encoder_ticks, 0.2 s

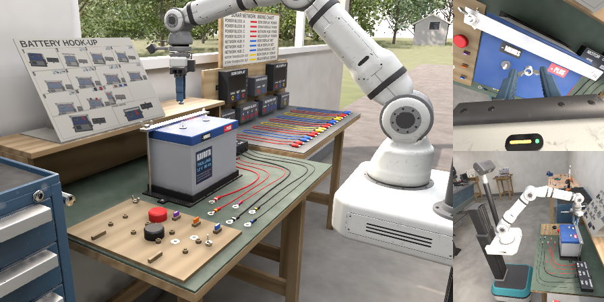R joints -5 38 69 0 73 -24, 699 60 294, 0 1 -100, 49 -87 0, 37. Torso joints 467. Base. Camera -48 1008 487, 50 -82 -30, -85 -52 1
1989,2482,2830,2052,2879,1775,37,467,0,0,2048

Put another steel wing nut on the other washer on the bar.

2057,2502,2797,2052,2893,1701,31,467,0,0,2048
